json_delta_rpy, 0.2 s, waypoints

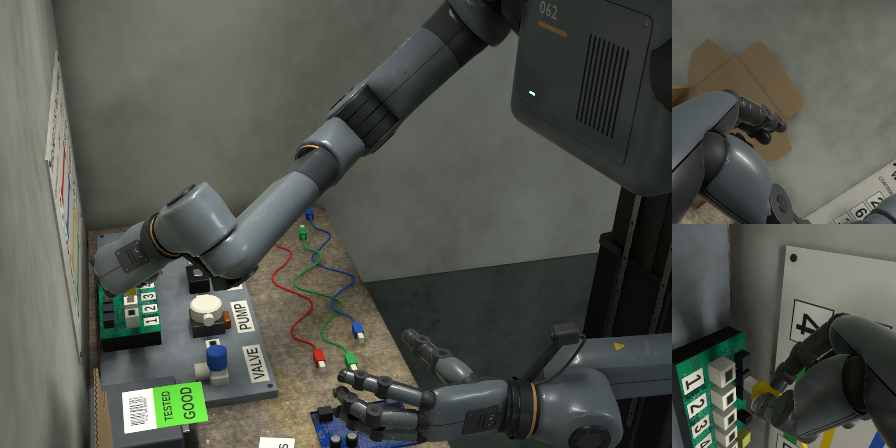R 648 -271 130, -10 -80 -58, 96 7 -27, 0, tips 31 35 123, 25 59 124, 6 44 67, -13 40 59. L 446 138 218, 47 -88 8, -88 -47 -4, 96, tips 17 13 122, 29 -106 123, 6 -107 125, -18 -107 121. Base. Camera 788 773 788, -36 -80 -49, -92 40 2

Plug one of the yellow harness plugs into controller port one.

{"right": {"position": {"x": 2.5, "y": -0.3, "z": -12.7}, "rotation": {"roll": -2.1, "pitch": 0.4, "yaw": 0.8}, "thumb": {"thumb_x": 0.4, "thumb_y": 27.0, "thumb_z": -12.5}, "index": {"index_x": -1.9, "index_y": -26.6, "index_z": -13.7}, "middle": {"middle_x": 0.0, "middle_y": 0.0, "middle_z": 0.7}, "ring": {"ring_x": 0.0, "ring_y": 0.0, "ring_z": -0.1}}, "left": {"position": {"x": -0.5, "y": -0.1, "z": 0.2}, "rotation": {"roll": 0.0, "pitch": -0.1, "yaw": 0.0}}}
